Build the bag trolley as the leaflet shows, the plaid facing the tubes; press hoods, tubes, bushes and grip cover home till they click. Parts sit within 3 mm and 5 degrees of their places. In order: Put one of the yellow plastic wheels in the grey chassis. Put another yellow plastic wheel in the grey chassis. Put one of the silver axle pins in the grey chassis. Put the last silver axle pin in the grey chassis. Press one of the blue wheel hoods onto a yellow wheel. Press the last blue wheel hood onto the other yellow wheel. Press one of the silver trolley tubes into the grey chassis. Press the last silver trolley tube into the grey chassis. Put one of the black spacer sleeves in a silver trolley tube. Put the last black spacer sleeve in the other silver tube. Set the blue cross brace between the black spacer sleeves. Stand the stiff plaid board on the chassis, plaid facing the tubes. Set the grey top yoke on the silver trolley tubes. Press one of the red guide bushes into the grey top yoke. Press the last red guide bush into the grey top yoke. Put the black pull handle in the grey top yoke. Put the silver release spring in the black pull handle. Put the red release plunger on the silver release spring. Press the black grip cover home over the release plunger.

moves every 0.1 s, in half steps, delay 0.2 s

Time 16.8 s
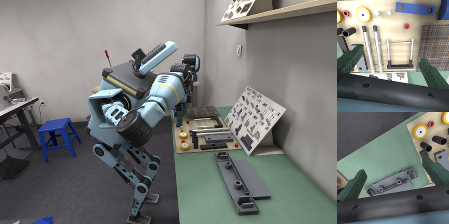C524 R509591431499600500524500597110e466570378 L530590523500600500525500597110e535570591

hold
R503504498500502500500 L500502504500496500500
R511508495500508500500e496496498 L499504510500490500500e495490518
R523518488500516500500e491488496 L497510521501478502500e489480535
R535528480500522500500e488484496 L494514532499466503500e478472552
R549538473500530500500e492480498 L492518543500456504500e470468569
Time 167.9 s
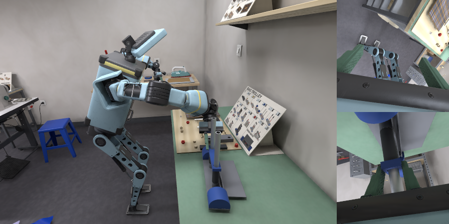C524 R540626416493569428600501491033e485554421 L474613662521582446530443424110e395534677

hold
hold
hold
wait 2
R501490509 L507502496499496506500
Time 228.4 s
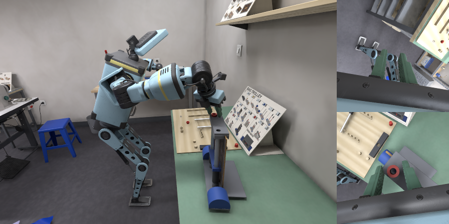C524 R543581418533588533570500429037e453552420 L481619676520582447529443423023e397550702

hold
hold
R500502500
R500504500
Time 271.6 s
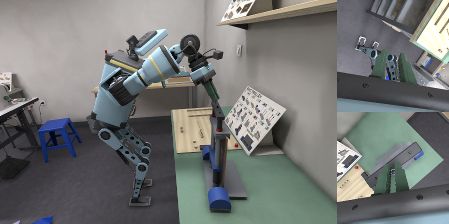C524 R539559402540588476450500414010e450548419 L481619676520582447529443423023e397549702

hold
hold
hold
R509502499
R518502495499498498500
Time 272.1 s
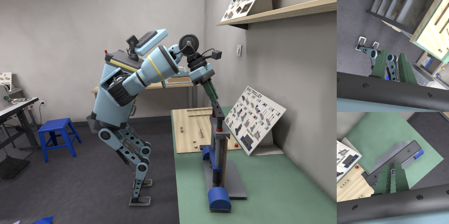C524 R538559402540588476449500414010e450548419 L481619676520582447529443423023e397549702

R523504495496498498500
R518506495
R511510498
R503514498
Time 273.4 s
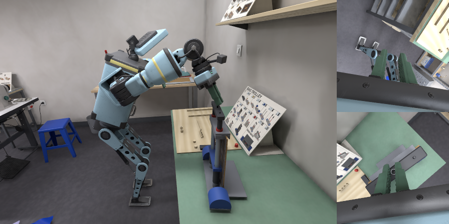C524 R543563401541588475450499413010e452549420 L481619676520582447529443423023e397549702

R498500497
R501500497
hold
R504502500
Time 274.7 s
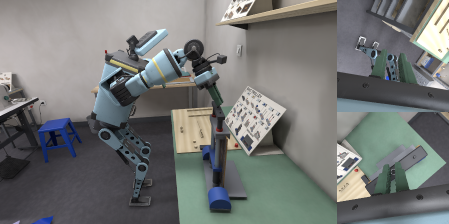C524 R543563401541588475450499413010e452549420 L481619676520582447529443423023e397549702

R500506500
R500506500
hold
hold
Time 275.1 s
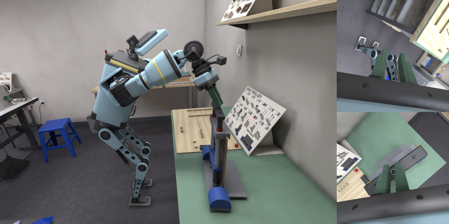C524 R543564401541588475450499413010e451549419 L481619676520582447529443423023e397549702

hold
R500500500500500500514
hold
hold
hold
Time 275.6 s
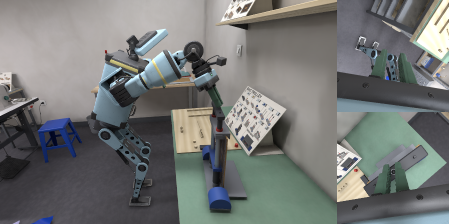C524 R543564401541588475450499413011e451550419 L481619676520582447529443423023e397549702

hold
hold
R495490503
R494478509
R506470520497498499500
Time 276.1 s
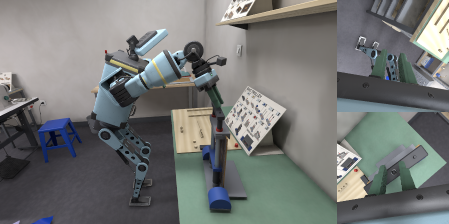C524 R542564401541588475450499413024e451550419 L481619676520582447529443423023e397549702

R525472532492498498500e519476511
R554484544487498499500
R576502556487496499500
R586528561489496498500
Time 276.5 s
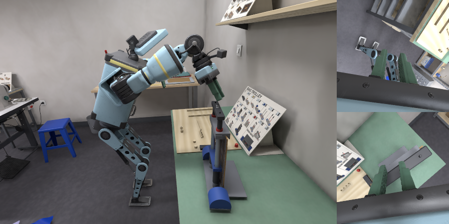C524 R546559406542586472451496413024e453547421 L481619676520582447529443423023e397549702

R586546561492494498509
R581562560494494499500
R575574559496494498500
R567584557499494498500e547514529
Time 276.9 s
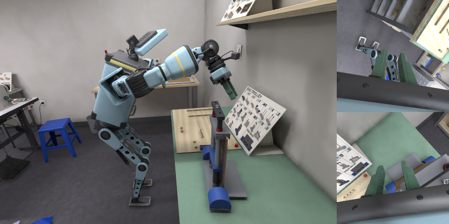C524 R564566419544584468454490412033e466544427 L481619676520582447529443423023e397549702

R560588557502494499500
R551592558503496498500
R544600557504496500500
R535604556506496501500
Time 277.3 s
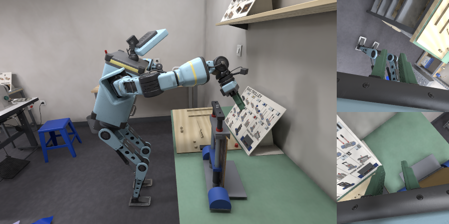C524 R578584431546583469458490410033e477547434 L481619676520582447529443423023e397549702

R527604554506496501500
R519606552507498500500e526536522
R514610552508498502500e525536524
R508608550508500502500
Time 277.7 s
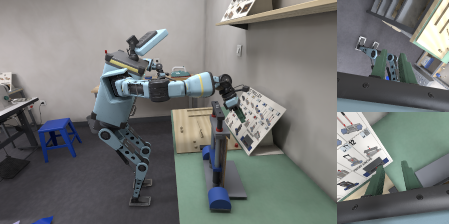C524 R586607444546585474460493408033e485556440 L481619676520582447529443423023e397549702

R501608547507500503500
R497592540507500503500
R496576531507500503500
R497552521
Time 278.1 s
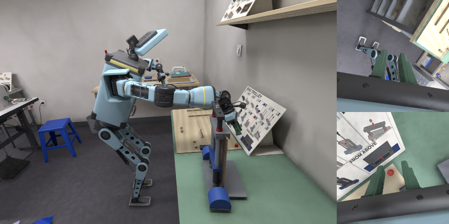C524 R587631454544587479460497408033e490565445 L481619676520582447529443423023e397549702

R497534514503500501500
R499516506
hold
R500498500
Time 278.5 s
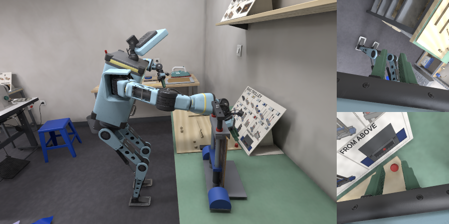C524 R586641458543588481460500408033e492571448 L481619676520582447529443423023e397549702

hold
R500500500
R502510499
R504524500
R504538500
R506544498e512516519
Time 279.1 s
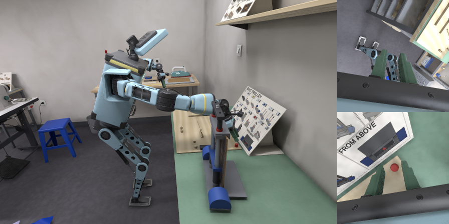C524 R586642458543588481460500408033e492572448 L481619676520582447529443423023e397549702

R506538498
R504526500
R502514499498500501500
hold
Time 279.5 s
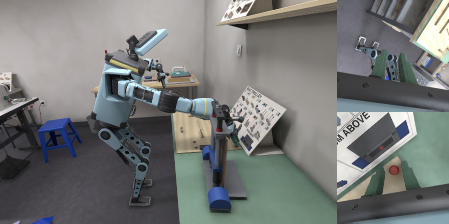C524 R588650458543588481460500408033e494575452 L481619676520582447529443423023e397549702

hold
R500500500500500500467
hold
R500500500
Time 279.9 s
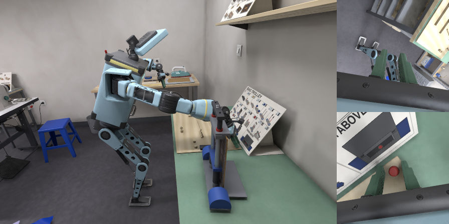C524 R588652458543588481460499408033e494576453 L481619676520582447529443423023e397549702

hold
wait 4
R499498498
hold
hold
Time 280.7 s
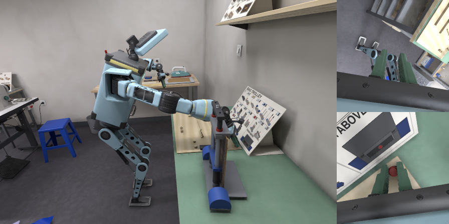C524 R588652458543588481460499408017e494576453 L481619676520582447529443423023e397549702

hold
R500488500
R499472498
R490448492
R481430489499502498500
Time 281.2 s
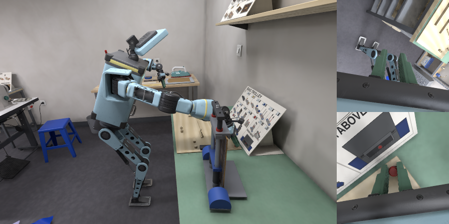C524 R588651458543588481460499408017e494576452 L481619676520582447529443423023e397549702

R474408481500502496500
R469394477498502494500
R466386472497502495500e453446449
R465388468497502495500e459448458
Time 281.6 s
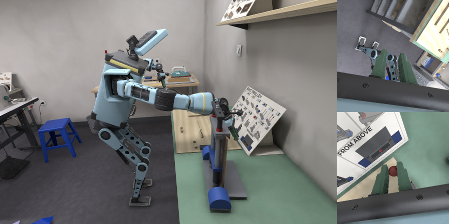C524 R584636455544587480459499409017e489568444 L481619676520582447529443423023e397549702

R465390463497502495500
R464390459496502493500
R463392453496504490500
R461396446496504490500
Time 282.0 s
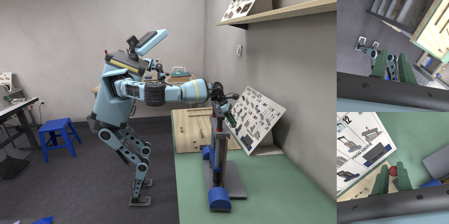C524 R577611449548585477458499409017e479558434 L481619676520582447529443423023e397550702

R461402439495504492500
R460406433494504490500e444482472
R457414428494504487500e441486471
R453416426494504487500
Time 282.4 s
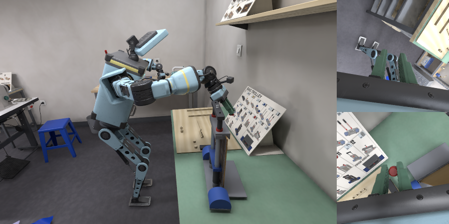C524 R568588437554580473456499410017e467553426 L481619676520582447529443423023e397550702

R450420425494504487500
R449424428494504487500
R453434437495504489500
R461446449495504492500
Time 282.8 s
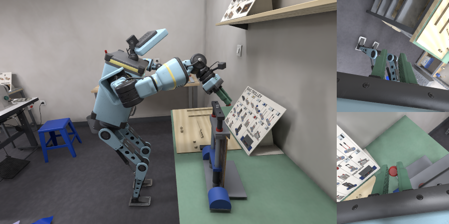C524 R558570421560573468453500412017e454552420 L481619676520582447529443423023e397549702

R474462462496504493500
R485476476497502495500
R492488488
hold
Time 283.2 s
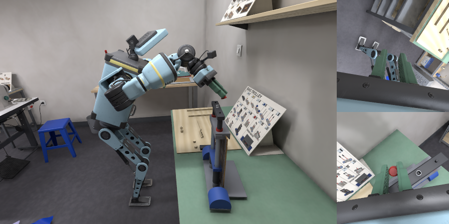C524 R549557410564567464451500413017e446553417 L481619676520582447529443423023e397549702

hold
hold
hold
R493504493
R482506483
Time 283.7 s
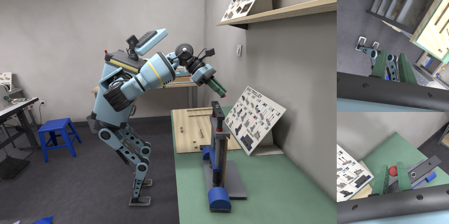C524 R548556409565566463451500413017e445553417 L481619676520582447529443423023e397549702

R471508473
R465510468501502502500
R472512475
R485514488
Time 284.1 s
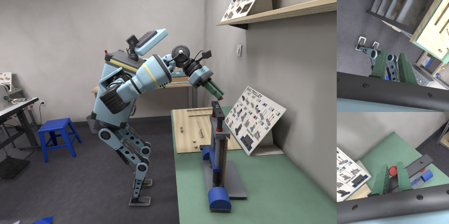C524 R544557404565566463450500413017e441555416 L481619676520582447529443423023e397549702

R495514496
R499510498
R501506497
R503504498
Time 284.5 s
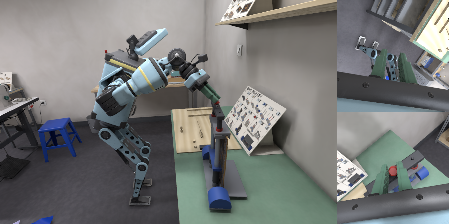C524 R541560402564567463450500413017e437557415 L481619676520582447529443423023e397549702

R505502497
hold
R503500498
R503502498501500502500
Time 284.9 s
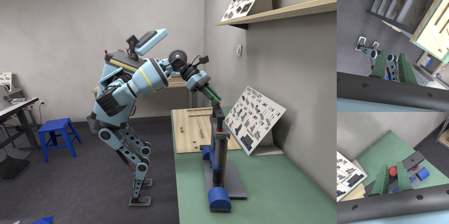C524 R541561401564567463450500413017e438557415 L481619676520582447529443423023e397549702

R503504498506500513500
R503504498513500525500
R503504498517500530500
R502504499517500530500
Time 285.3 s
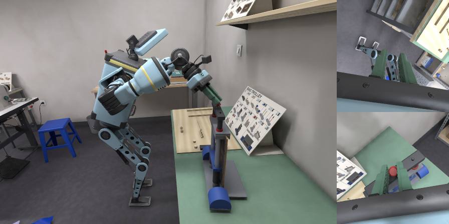C524 R542561401560572465450499413017e440556416 L481619676520582447529443423023e397549702

R501504502513500525500
R499504503510500520500
R498506501e516486506
R500508500502500503500e501492502
